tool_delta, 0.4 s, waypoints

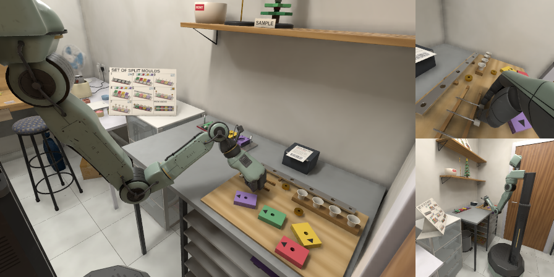R 203 565 681, 25 94 24, 68 0 -74, 5, tips 20 39 149, 21 73 151, 8 53 89, -13 49 80. Base. Camera 594, 2 48 88, 100 -3 0

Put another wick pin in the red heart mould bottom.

R500500500500500500495t500505499i501492499m500500500r500500500 B500500500
